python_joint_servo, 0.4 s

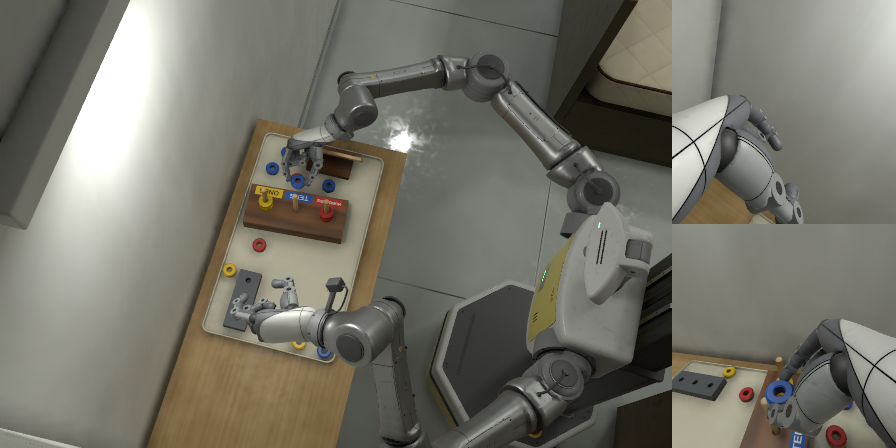R joints 87 54 -75 69 -68 40 -143, 776 -68 957, -5 66 -75, 100 7 0, 17, tips 15 28 134, 16 74 135, 7 48 68, -11 47 60. L joints 98 73 -44 95 71 -84 108, 702 313 1309, 58 -58 -57, -70 -71 1, 27, tips 15 -21 123, 16 -81 124, 7 -47 80, -11 -43 71. Torso joints 506. Camera 484 616 2517, 10 -36 -93, -95 -32 2
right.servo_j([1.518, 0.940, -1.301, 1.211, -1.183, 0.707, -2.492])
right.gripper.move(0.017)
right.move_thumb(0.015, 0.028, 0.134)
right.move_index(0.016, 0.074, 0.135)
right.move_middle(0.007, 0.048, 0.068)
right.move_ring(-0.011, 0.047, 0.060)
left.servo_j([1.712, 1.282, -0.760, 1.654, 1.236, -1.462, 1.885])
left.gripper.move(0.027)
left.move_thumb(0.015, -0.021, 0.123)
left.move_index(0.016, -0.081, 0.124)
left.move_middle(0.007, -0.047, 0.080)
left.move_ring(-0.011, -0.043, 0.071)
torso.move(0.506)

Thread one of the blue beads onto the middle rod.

right.servo_j([1.486, 0.944, -1.273, 1.189, -1.149, 0.726, -2.568])
right.gripper.move(0.002)
right.move_thumb(0.015, 0.037, 0.132)
right.move_index(0.017, 0.064, 0.133)
right.move_ring(-0.011, 0.046, 0.060)
left.move_index(0.017, -0.082, 0.123)
